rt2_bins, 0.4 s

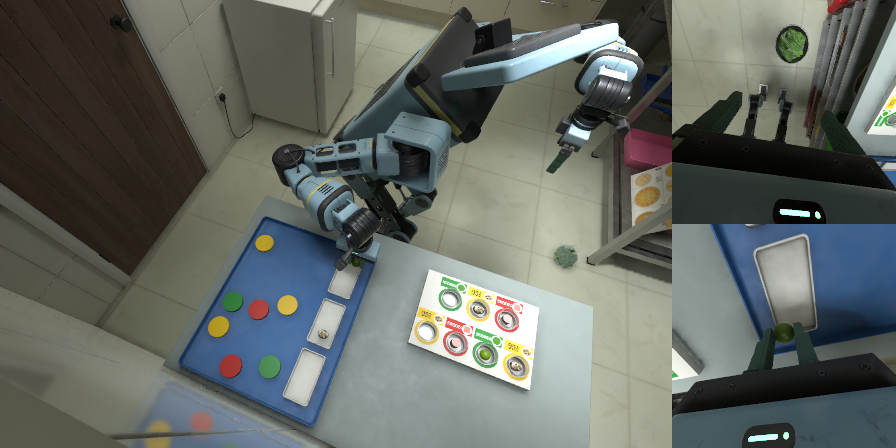R 76 -526 67, 0 0 -100, -99 -15 1, 27. L 431 -23 254, 0 0 -100, 0 -100 0, 110. Base. Camera 248 -914 1009, -27 43 -86, 85 52 0

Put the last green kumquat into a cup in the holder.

0 196 132 149 128 128 128 198 128 128 128 128 128 128 0 128 128 128
